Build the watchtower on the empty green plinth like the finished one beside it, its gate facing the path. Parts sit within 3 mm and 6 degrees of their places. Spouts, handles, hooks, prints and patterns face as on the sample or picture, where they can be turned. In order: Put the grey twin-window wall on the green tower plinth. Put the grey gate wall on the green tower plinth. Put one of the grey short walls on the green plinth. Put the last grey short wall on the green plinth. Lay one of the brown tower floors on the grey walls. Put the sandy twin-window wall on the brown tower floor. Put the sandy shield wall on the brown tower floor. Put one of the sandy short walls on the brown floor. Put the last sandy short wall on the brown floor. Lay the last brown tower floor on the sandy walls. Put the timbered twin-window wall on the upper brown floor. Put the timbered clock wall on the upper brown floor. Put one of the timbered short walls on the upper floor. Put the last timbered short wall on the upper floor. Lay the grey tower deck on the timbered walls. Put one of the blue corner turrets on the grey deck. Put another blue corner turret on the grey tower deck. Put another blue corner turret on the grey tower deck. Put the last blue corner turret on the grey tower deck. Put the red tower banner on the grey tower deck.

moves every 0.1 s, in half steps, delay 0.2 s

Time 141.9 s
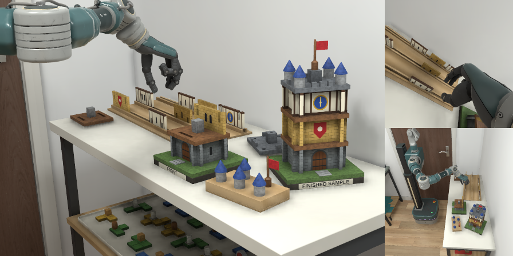C516 R474574604505600505586493551027t515525625i524568626m507568626r490540566l478539559e431527508

R446512596497500504500
R446510596e518506590
R446510596498500501500e514500595
R446510596497500502500
R446510596
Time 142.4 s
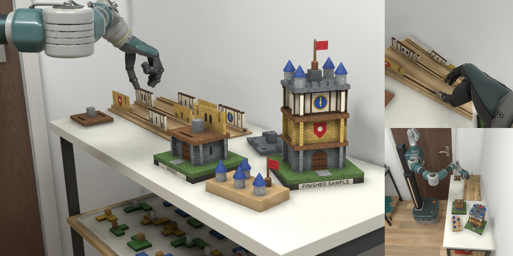C516 R460577628503600503586496551027t515525625i524568626m507568626r490540566l478539559e436528531

R446508596499500503500
R445512595498500501500
R447512594498500501500e484504598
R450514587498500501500e479502594
R458516576e478506579
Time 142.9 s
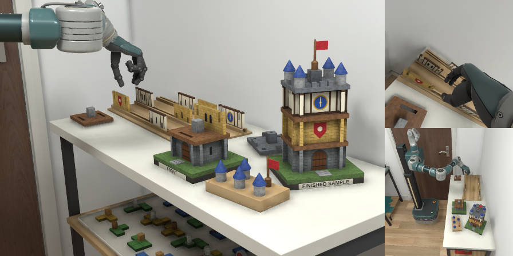C516 R447580653501600500586499551027t515525625i524568626m507568626r490540566l478539559e435531557

R469522552
R483524528
R493518508
hold
hold
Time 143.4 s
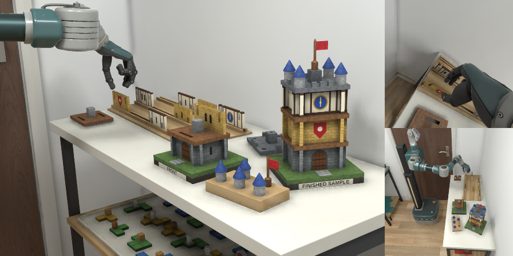C516 R441585665500600500586500551027t515525625i524568626m507568626r490540566l478539559e431533569

hold
R497510502t500504500i500495500m500497500
R498522501t500506500i500493500m500494500
R498530501t500506500i500493500
R498528501t500505500i500492500m500494500
R497524502t500505500i500493500m500494500
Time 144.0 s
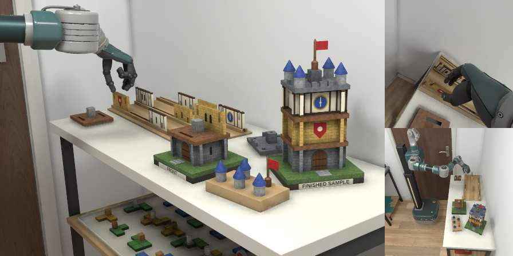C516 R441588665500600500586500551019t515530625i524563626m507564626r490540566l478539559e431535569

R498516501t500505500i499492499m500494500
R497508499t500506500i499493499m500494500
R497502499i500497499m500494499
Rt500502499m500496499
Rt500507497i499496498m499498498r500500499
